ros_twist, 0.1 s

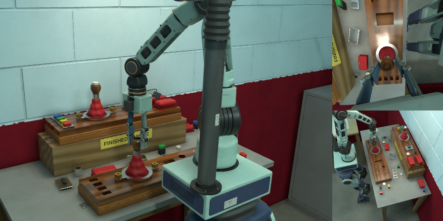R 319 124 201, -1 0 -100, -98 -21 1, 53. Base. Camera -784 778 751, 77 -55 -32, -57 -82 3

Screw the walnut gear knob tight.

twist: {linear: {x: 0.000, y: 0.000, z: 0.000}, angular: {x: 0.01, y: 0.04, z: 2.11}}
gripper: {position: 0.053}
cmd_vel: {linear: {x: 0.000, y: 0.000}, angular: {z: 0.00}}
